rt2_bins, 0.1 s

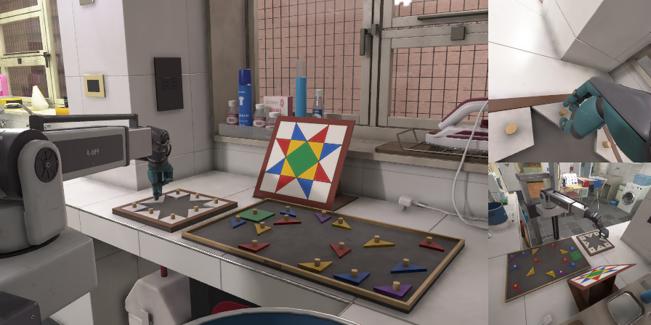R 726 220 905, 0 1 -100, 85 53 0, 21, tips 14 30 122, 23 66 123, 7 66 123, -8 31 78, -18 32 70. Base. Camera -388 -659 1307, 87 44 -21, 44 -90 -3

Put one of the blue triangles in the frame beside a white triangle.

0 128 127 134 128 128 126 194 128 128 128 128 128 128 128 128 128 128 128 128 128 128 128 128 128 128
